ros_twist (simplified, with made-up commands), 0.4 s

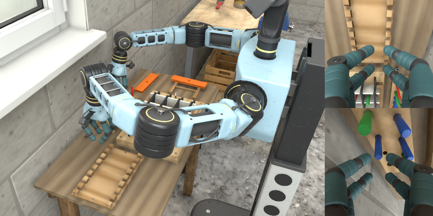R 620 -47 67, 10 28 -96, -93 36 1, 21, tips 19 -19 131, 19 19 131, -19 18 131, -19 -18 131. L 483 290 139, 0 -1 -100, 100 0 0, 13, tips 19 15 131, 19 -15 131, -19 -15 131, -19 14 131. Base. Camera 38 969 836, 27 -76 -59, -93 -36 4

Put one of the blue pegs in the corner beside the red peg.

right_twist: {linear: {x: 0.001, y: -0.001, z: -0.017}, angular: {x: 0.01, y: -0.01, z: 0.00}}
right_gripper: {position: 0.021}
right_thumb: {thumb_x: 0.000, thumb_y: 0.000, thumb_z: 0.000}
right_index: {index_x: 0.000, index_y: 0.000, index_z: 0.000}
right_middle: {middle_x: 0.000, middle_y: 0.000, middle_z: 0.000}
right_ring: {ring_x: 0.000, ring_y: 0.000, ring_z: 0.000}
left_twist: {linear: {x: 0.000, y: 0.000, z: 0.000}, angular: {x: 0.00, y: 0.00, z: 0.00}}
left_gripper: {position: 0.013}
left_thumb: {thumb_x: 0.000, thumb_y: 0.000, thumb_z: 0.000}
left_index: {index_x: 0.000, index_y: 0.000, index_z: 0.000}
left_middle: {middle_x: 0.000, middle_y: 0.000, middle_z: 0.000}
left_ring: {ring_x: 0.000, ring_y: 0.000, ring_z: 0.000}
cmd_vel: {linear: {x: 0.000, y: 0.000}, angular: {z: 0.000}}
